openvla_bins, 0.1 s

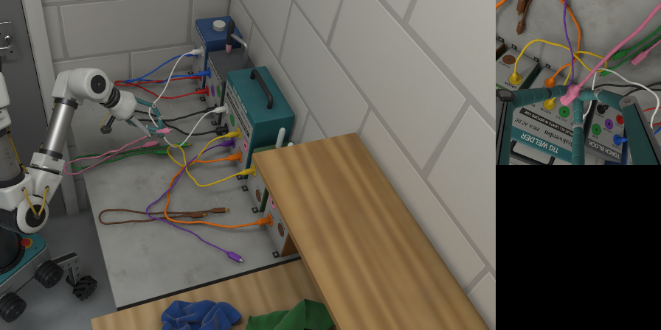R -265 -108 1610, 48 35 80, -39 -74 55, 8, tips 0 -24 198, 4 2 200, -3 1 200. Base. Camera 1372, 13 -65 -75

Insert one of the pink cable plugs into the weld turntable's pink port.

130 131 123 128 128 128 59 128 130 127 125 126 126 130 126 126 128 128 128
